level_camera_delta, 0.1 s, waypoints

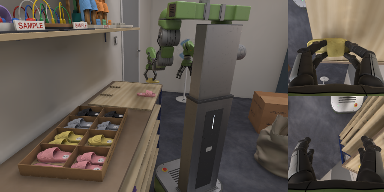R 366 412 1571, 0 100 0, -92 0 -40, 126, tips 18 -74 147, 18 74 147, -18 74 147, -18 -74 147. L 67 479 1716, 0 100 0, -98 0 19, 43, tips 18 30 146, 18 -30 147, -18 -30 146, -18 30 146. Base. Camera 575, 0 36 93, 100 -1 0

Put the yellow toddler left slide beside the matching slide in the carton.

R499500500500500500500 L447486443500500500486t500497499i500505499m500505499r500496499 B500500500
